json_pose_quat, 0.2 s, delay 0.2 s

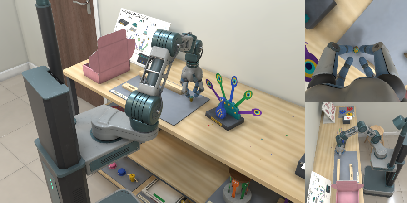R 568 33 58, 5 1 -100, -18 98 0, 34, tips 0 -27 157, 26 0 157, 0 26 157, -26 0 158. Base. Camera -448 -992 973, 50 66 -56, 80 -60 -1
{"arm": {"position": [0.568, 0.033, 0.058], "rotation": [0.025, -0.091, 0.995, 0.000], "gripper": 0.034, "thumb": [0.000, -0.027, 0.157], "index": [0.026, 0.000, 0.157], "middle": [0.000, 0.026, 0.157], "ring": [-0.026, 0.000, 0.158]}, "base": [0.000, 0.000, 0.000]}

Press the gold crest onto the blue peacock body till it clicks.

{"arm": {"position": [0.569, 0.033, 0.029], "rotation": [0.027, -0.092, 0.995, 0.000], "middle": [0.000, 0.026, 0.158]}}
